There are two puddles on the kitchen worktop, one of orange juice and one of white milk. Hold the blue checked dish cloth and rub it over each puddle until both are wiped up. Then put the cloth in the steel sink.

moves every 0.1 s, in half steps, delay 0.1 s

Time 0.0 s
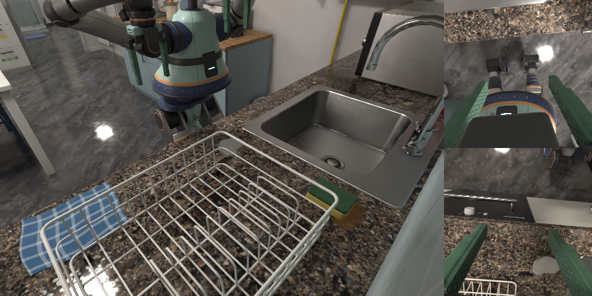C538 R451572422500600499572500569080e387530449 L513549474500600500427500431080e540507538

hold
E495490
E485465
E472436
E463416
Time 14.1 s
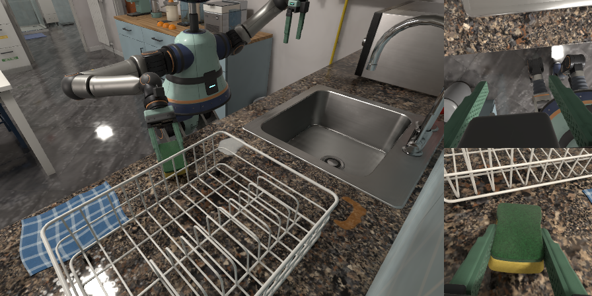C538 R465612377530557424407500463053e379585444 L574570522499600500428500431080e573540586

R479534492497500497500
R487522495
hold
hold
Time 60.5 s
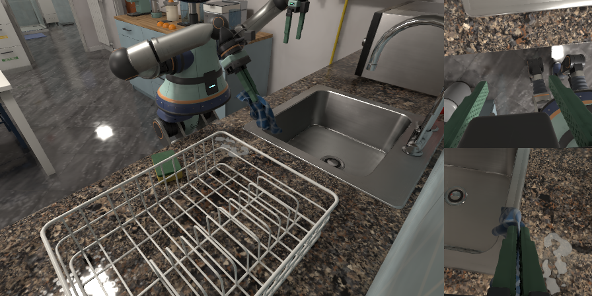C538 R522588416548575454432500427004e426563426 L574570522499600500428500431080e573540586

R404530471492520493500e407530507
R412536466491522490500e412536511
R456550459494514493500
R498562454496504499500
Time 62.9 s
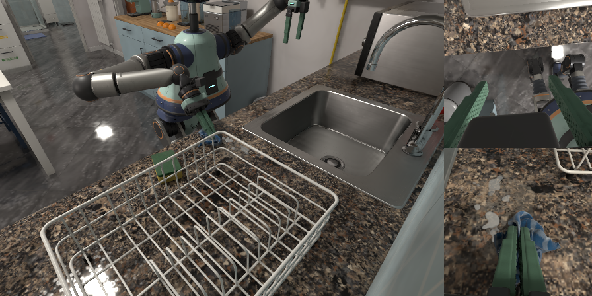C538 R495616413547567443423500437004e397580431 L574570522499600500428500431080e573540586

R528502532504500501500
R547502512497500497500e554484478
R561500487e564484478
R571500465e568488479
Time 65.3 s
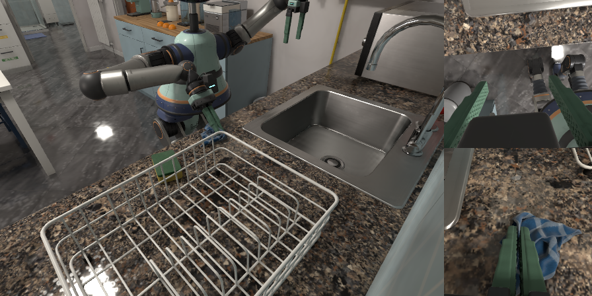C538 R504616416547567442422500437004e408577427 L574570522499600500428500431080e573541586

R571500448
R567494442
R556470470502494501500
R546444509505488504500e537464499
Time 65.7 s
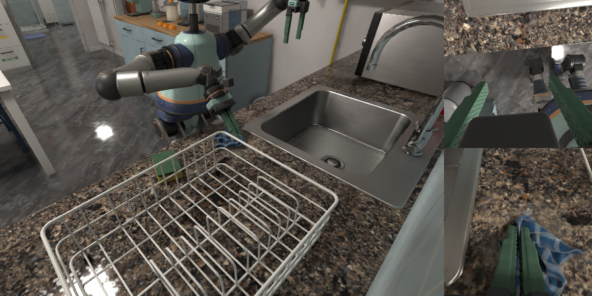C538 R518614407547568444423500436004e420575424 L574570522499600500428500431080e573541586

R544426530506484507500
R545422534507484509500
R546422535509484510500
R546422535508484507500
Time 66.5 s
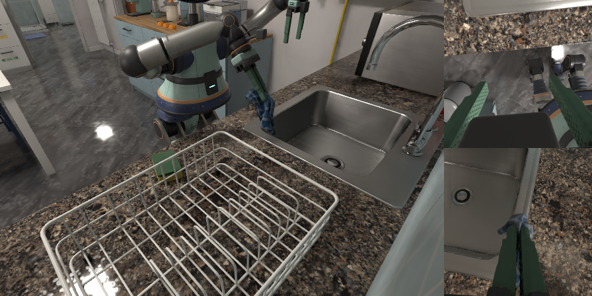C538 R535584420549578461438500421004e439559428 L574570522499600500428500431080e573540586

hold
hold
hold
hold
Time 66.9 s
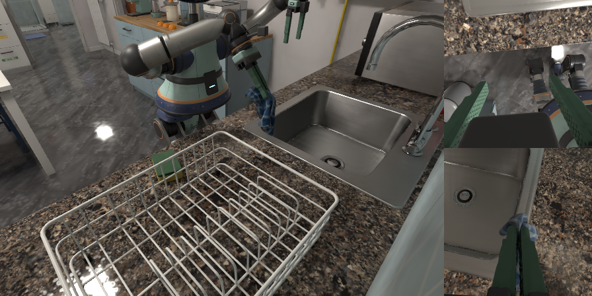C538 R535584420549578461438500421004e440559428 L574570522499600500428500431080e573540586

hold
hold
hold
hold
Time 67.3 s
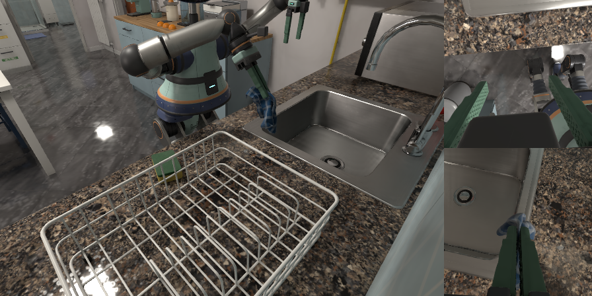C538 R535584420549578461438500421004e440559428 L574570522499600500428500431080e573540586

hold
hold
hold
hold
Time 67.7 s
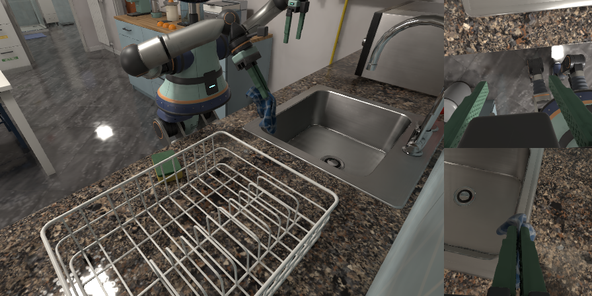C538 R535584420549578461438500421004e439559428 L574570522499600500428500431080e573540586

hold
hold
hold
hold
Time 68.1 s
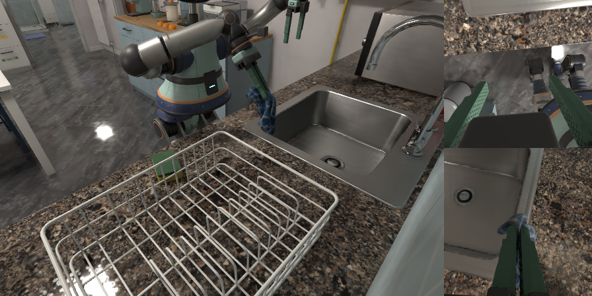C538 R535584420549578461438500421004e439559428 L574570522499600500428500431080e573540586

hold
hold
hold
hold
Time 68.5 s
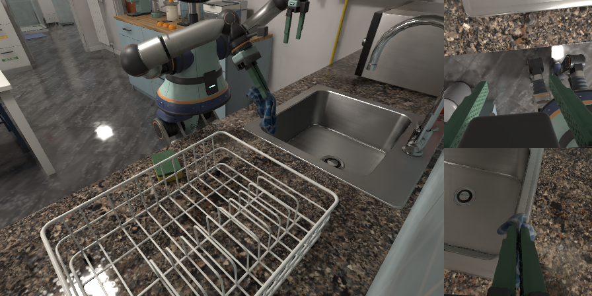C538 R535584420549578461438500421004e439559428 L574570522499600500428500431080e573540586

hold
hold
hold
hold
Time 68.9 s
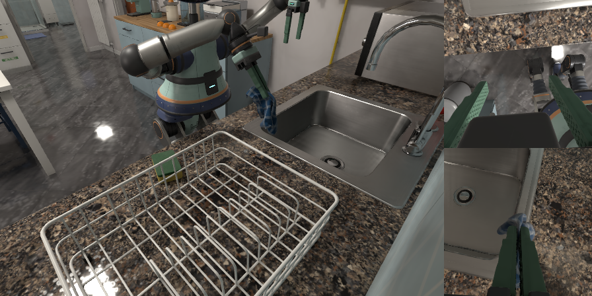C538 R535584420549578461438500421004e439559428 L574570522499600500428500431080e573540586

hold
hold
hold
hold
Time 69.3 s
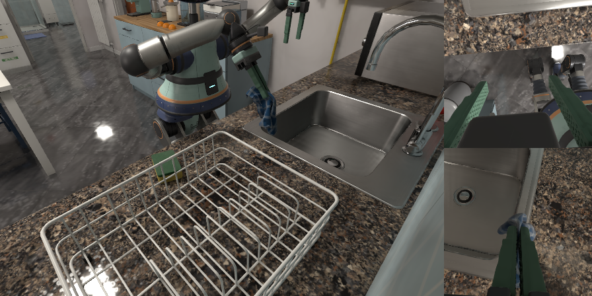C538 R535584420549578461438500421004e439559428 L574570522499600500428500431080e573540586

hold
hold
hold
hold
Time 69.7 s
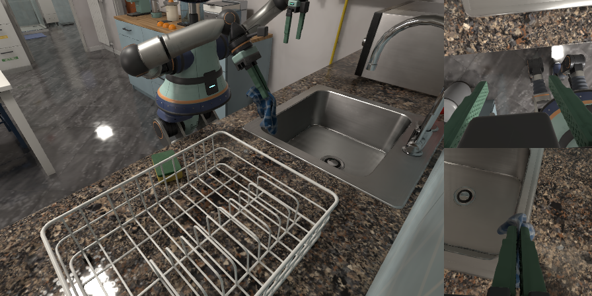C538 R535584420549578461438500421004e439559428 L574570522499600500428500431080e573540586

hold
hold
hold
hold
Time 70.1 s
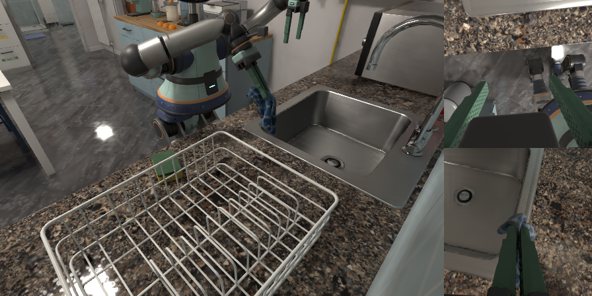C538 R535584420549578461438500421004e439559428 L574570522499600500428500431080e573540586

hold
hold
hold
hold
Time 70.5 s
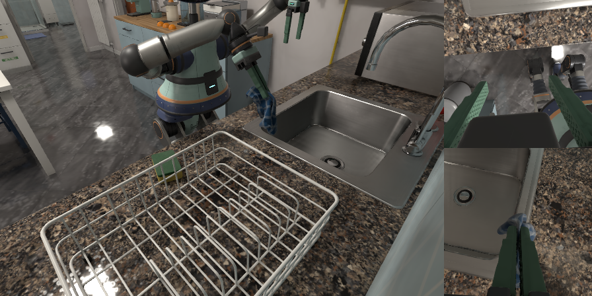C538 R535584420549578461438500421004e439559428 L574570522499600500428500431080e573540586

hold
hold
hold
R484514475496512494500
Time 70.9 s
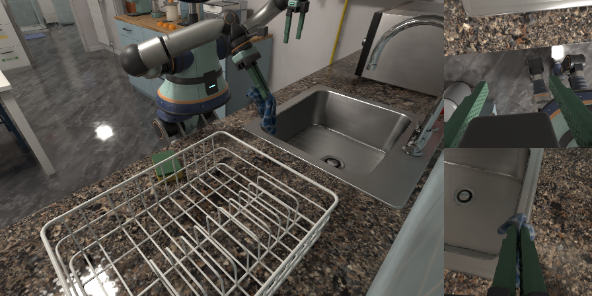C538 R535584420549578461438500421004e439559428 L574570522499600500428500431080e573540586

R470530450491522490500
R462546438489526489500
R459556439489524489500e452528490
R461568446491514490500
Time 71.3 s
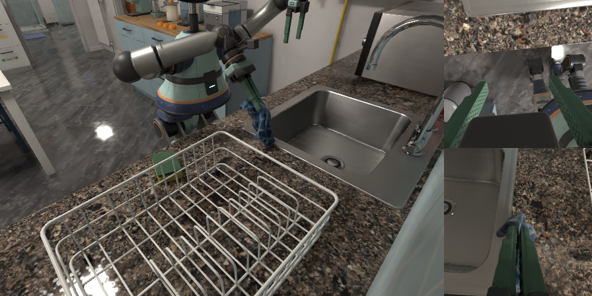C538 R528594407547571447425500434004e431565425 L574570522499600500428500431080e573540586

R464574454494504493500
R463576458495500496500
R461570457497500497500
R455560457
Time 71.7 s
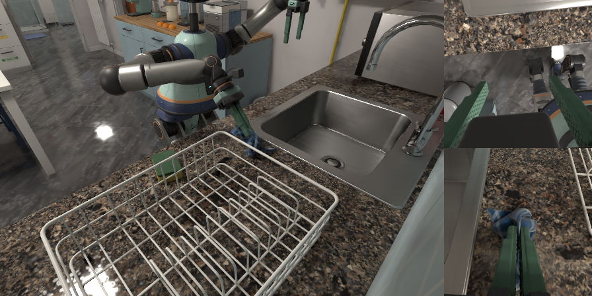C538 R520609397549567444424500435004e419574424 L574570522499600500428500431080e573540586

R447548460
R433526496
R419510537
R422500569
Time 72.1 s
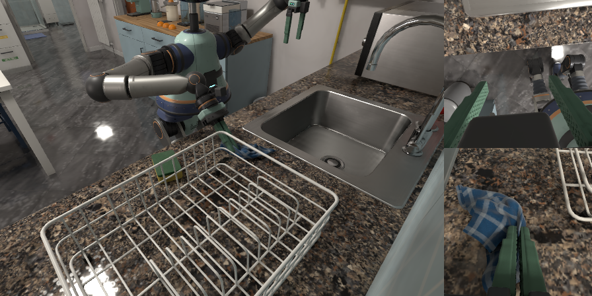C538 R505616396549567444424501435004e404579428 L574570522499600500428500431080e573540586

R439500581
R465500585501500503500e478494513
R490502582503500503500
R520500564
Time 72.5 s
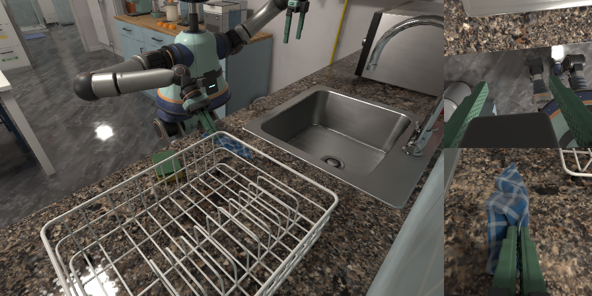C538 R497616416549567444424501435004e398579431 L574570522499600500428500431080e573540586

R545500543
R568500513498500499500
R579500483
R582500454e573490483
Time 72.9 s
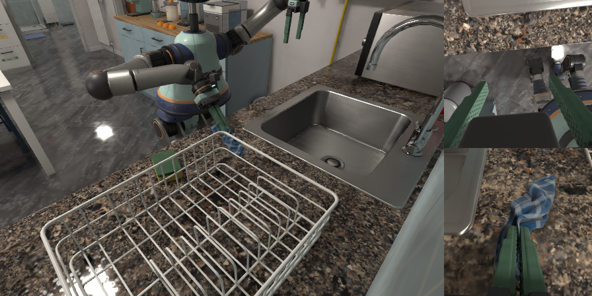C538 R512616416549567444424500435004e414577425 L574570522499600500428500431080e573540586

R580500432e560492489
R560500416e541500494
R538500412e520502497
R508498419499500497500
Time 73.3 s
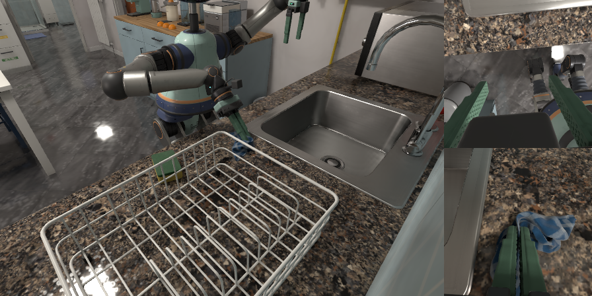C538 R524616401548567444424500435004e424576423 L574570522499600500428500431080e573540586

R481498433
R452500458
R433500485
R418500518
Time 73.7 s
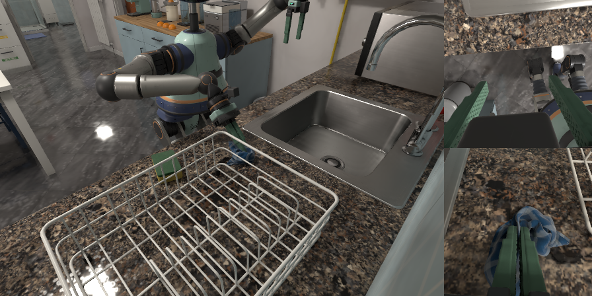C538 R515616392549567444424500435004e414578425 L574570522499600500428500431080e573540586

R416498545
R425500567
R440500582
R462502586503500503500
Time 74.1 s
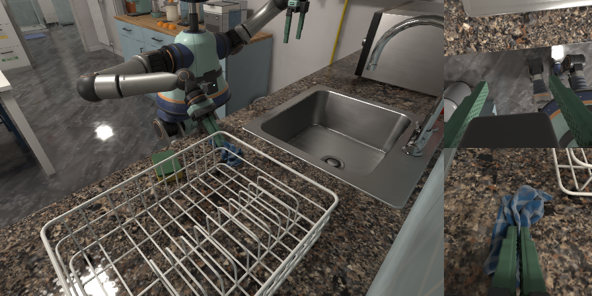C538 R497616407549566443424500435004e398581430 L574570522499600500428500431080e573540586

R488502581e505490498
R520502564e541480482
R545500543e565478471
R567500511500500500500
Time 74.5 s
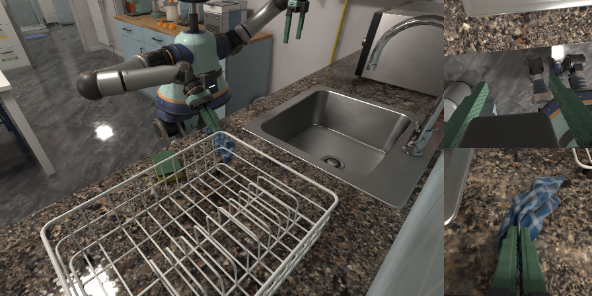C538 R501616419548567444424500435004e405577428 L574570522499600500428500431080e573540586

R578496487
R573472490501494503500
R560444500506490507500
R554426504508488507500
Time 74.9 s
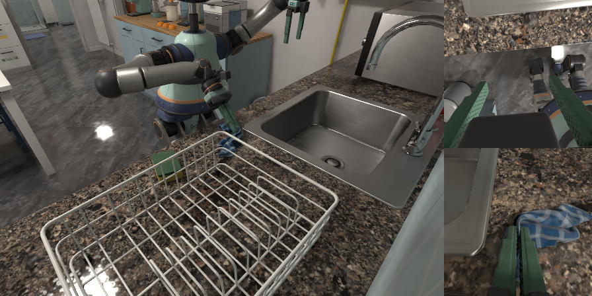C538 R517610418549569447426500432004e421573424 L574570522499600500428500431080e573540586

R556422505508486507500e548454504
R559420503508484507500
R559420503508484507500
R554428504508486507500
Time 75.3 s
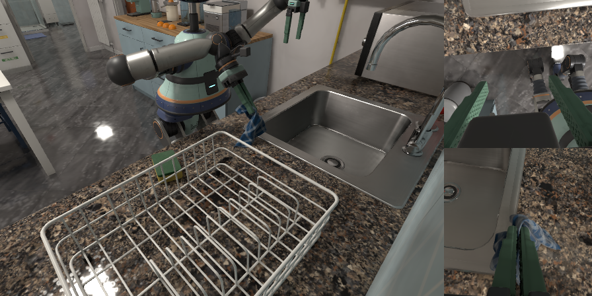C538 R531591419549576458435500424004e432563426 L574570522499600500428500431080e573540586

R545438505506490507500
R526462504503494503500
hold
hold
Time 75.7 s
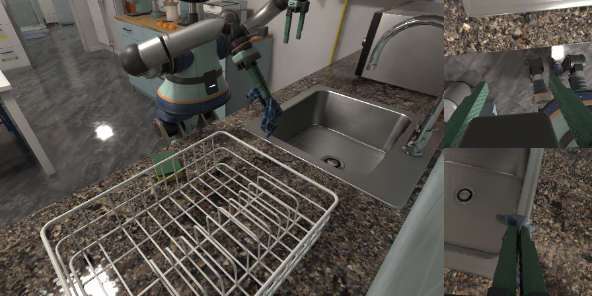C538 R535584420549579462438500421004e440559428 L574570522499600500428500431080e573540586

hold
hold
hold
hold
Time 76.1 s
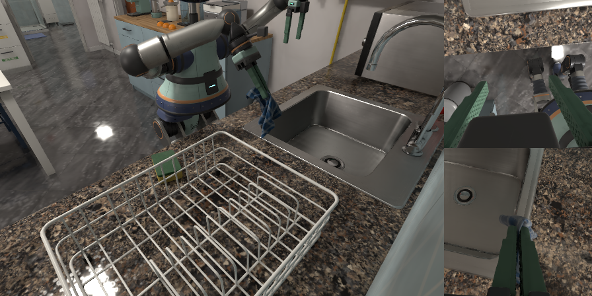C538 R535584420549578462438500421004e439559427 L574570522499600500428500431080e573540586

hold
hold
hold
hold
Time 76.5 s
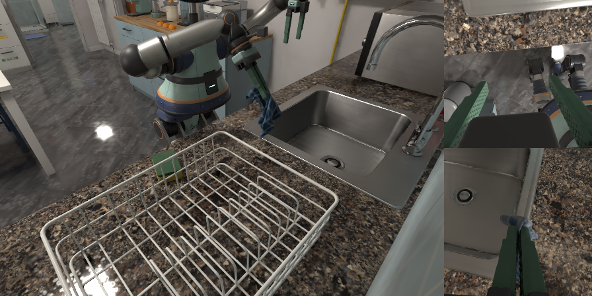C538 R535584420549578462438500421004e439559427 L574570522499600500428500431080e573540586

hold
hold
hold
hold
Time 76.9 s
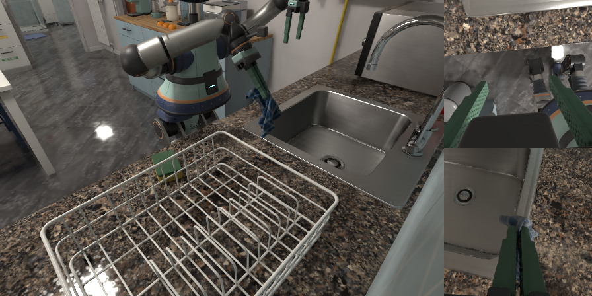C538 R535584420549578462438500421004e439559427 L574570522499600500428500431080e573540586

hold
hold
hold
hold
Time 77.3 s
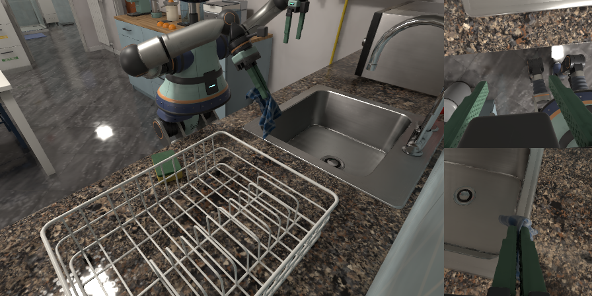C538 R535584420549578462438500421004e439559427 L574570522499600500428500431080e573540586

hold
hold
hold
hold
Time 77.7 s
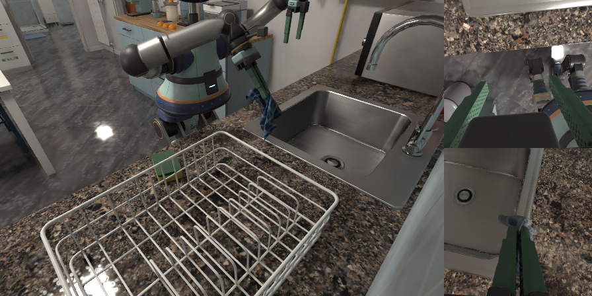C538 R535584420549578462438500421004e439559427 L574570522499600500428500431080e573540586

hold
hold
hold
hold
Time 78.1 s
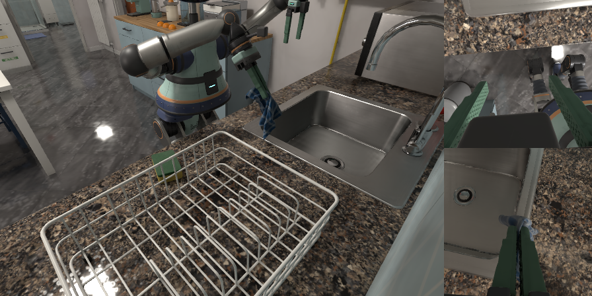C538 R535584420549578462438500421004e439559427 L574570522499600500428500431080e573540586

hold
hold
hold
hold
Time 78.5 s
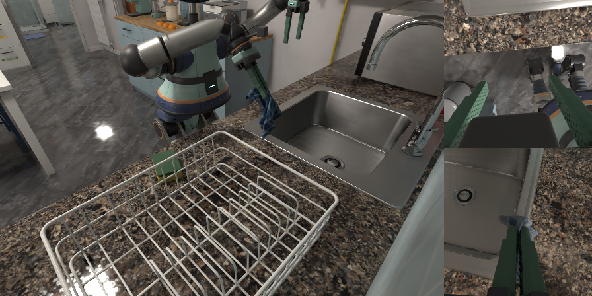C538 R535584420549578462438500421004e439559427 L574570522499600500428500431080e573540586

hold
hold
hold
hold
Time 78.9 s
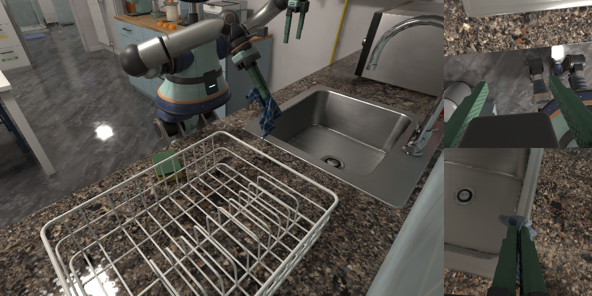C538 R535584420549578462438500421004e439559427 L574570522499600500428500431080e573540586

hold
R537500504504494506500
R576502510508488512500
R597506516509484514500
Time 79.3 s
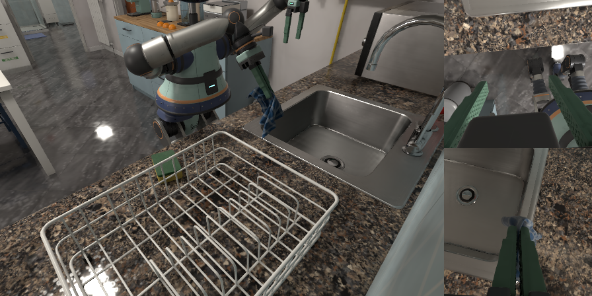C538 R546585421546583468443500418004e448558429 L574570522499600500428500431080e573540586

R599510517509482514500
R595528515511482517500
R586548512511484517500
R565574508509488514500
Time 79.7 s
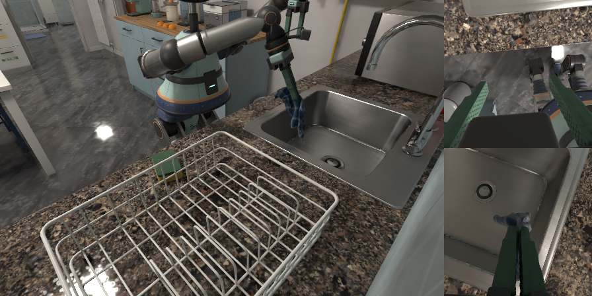C538 R565593425537591481453500411004e472560440 L574570522499600500428500431080e573540586

R541590505506494511500
R523600502505498510500
R513604501503500508500
R509606499503500508500
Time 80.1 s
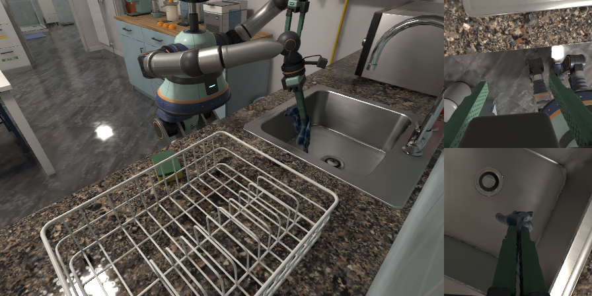C538 R569612425531594484455500411004e481569443 L574570522499600500428500431080e573540586

R507604498505500508500
R506594500505500508500
R506584500503500508500
R504570500502500505500
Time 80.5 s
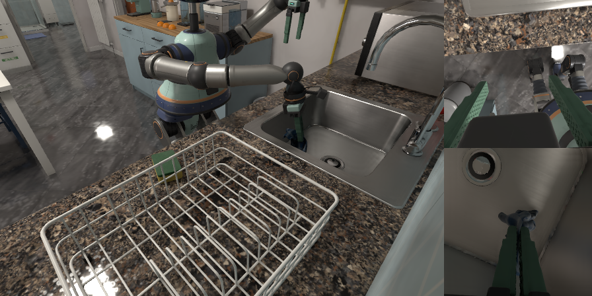C538 R570633425525596488455500411004e485579446 L574570522499600500428500431080e573540586

R504562500
R504556500
R504554500
R505552498
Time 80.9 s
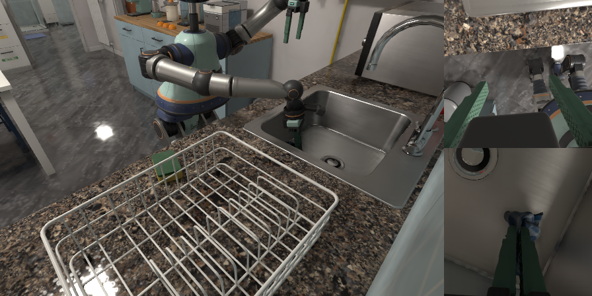C538 R571646425524596489455500411004e487586448 L574570522499600500428500431080e573540586

R503548499
R503528499
hold
R500500500500502500500
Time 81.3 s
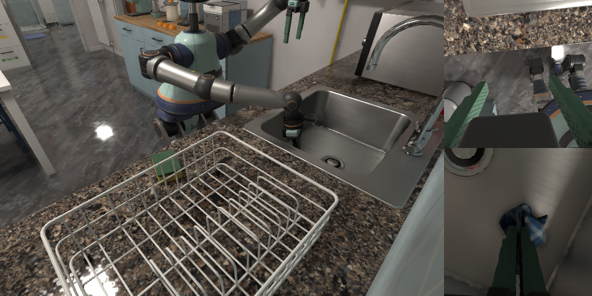C538 R572652425524596488455500411004e488590449 L574570522499600500428500431080e573540586

hold
hold
hold
hold
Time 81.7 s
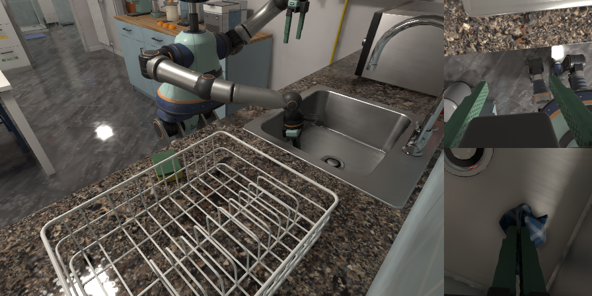C538 R572652425524596488454500411004e488589449 L574570522499600500428500431080e573540586

hold
hold
R502498501
hold
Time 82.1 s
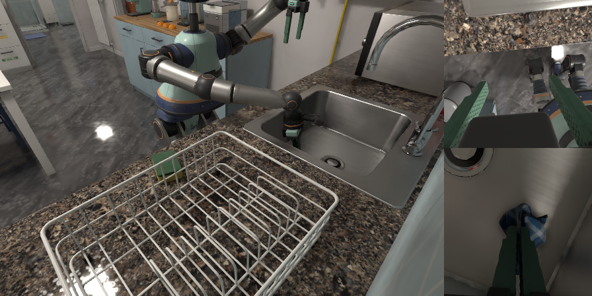C538 R572652425524596488454500411004e489589449 L574570522499600500428500431080e573540586

R499500502
hold
hold
R500500500500500500540
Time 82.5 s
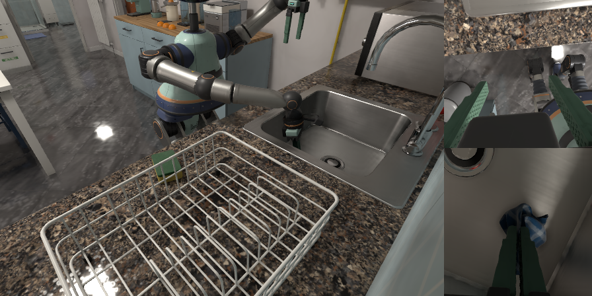C538 R572652425524596488454500411004e488589449 L574570522499600500428500431080e573540586

R500500500500500500540
R500500500500500500540
R500500500500500500540
R500500500500500500540
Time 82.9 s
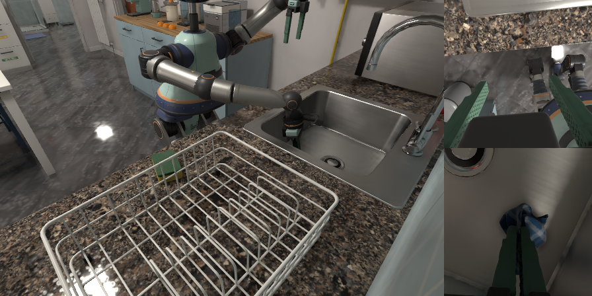C538 R572652425524596488454500411004e488589449 L574570522499600500428500431080e573540586

R500500500500500500540
R500500500500500500540
R500500500500500500533
hold
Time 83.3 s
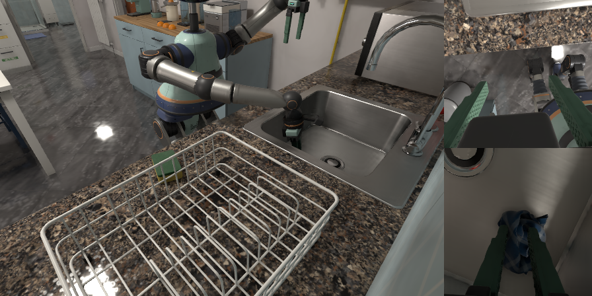C538 R572652425524596488454500411035e488589449 L574570522499600500428500431080e573540586

hold
hold
hold
R500492500498500499530
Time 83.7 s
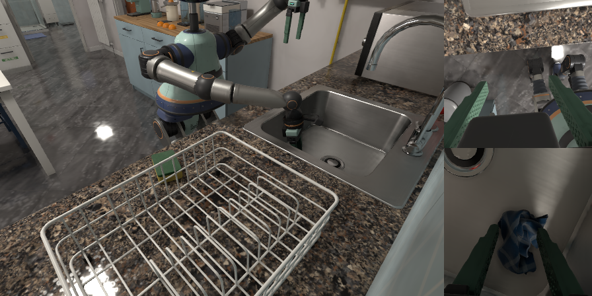C538 R572652425524596488454500411050e488589449 L574570522499600500428500431080e573540586

R497464501497500497500
R492434503497502492500
R490412505495504490500
R488400504494504489500
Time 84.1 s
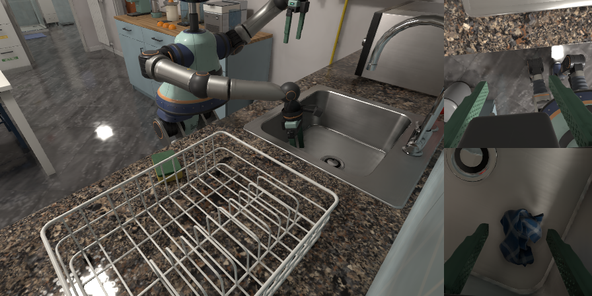C538 R571640426528595485453500412080e482583443 L574570522499600500428500431080e573540586

R488394504492504486500
R488396504494504487500
R486398503494504489500
R478402502494504489500
